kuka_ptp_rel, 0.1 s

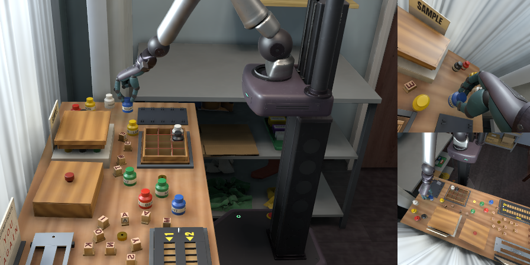R joints 6 41 -7 110 -15 -9 19, 566 -86 903, 0 0 -100, 97 -22 0, 18, tips 15 29 124, 24 62 125, 6 62 125, -10 41 57, -22 41 52. Torso joints 736. Base. Camera 465 1538 1693, -9 -86 -50, -100 8 5

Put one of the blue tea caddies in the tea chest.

PTP_REL {A1 2.21, A2 -1.43, A3 3.21, A4 2.06, A5 -2.67, A6 -0.36, A7 -0.99}
GRIP(3.4)
SET_thumb({thumb_x 0.0, thumb_y 1.7, thumb_z -0.7})
SET_middle({middle_x 0.2, middle_y -1.4, middle_z -0.4})
